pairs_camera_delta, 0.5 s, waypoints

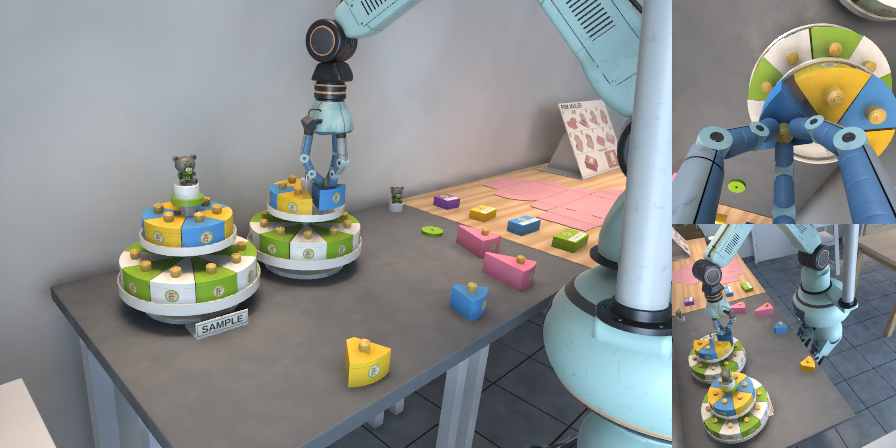R -17 -90 993, -4 94 33, -60 -29 75, 11, tips 0 -14 146, 12 7 145, -12 7 146. Base. Camera 455, 5 -94 -34

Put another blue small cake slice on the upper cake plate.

position x=-6 y=+3 z=+4 rotation rx=+0.7 ry=+1.4 rz=+0.7 grip=-11 thumb thumb_x=+0 thumb_y=+10 thumb_z=-5 index index_x=-12 index_y=-6 index_z=-7 middle middle_x=+12 middle_y=-8 middle_z=-7 | base forward=+0 left=+0 turn_left=+0.0
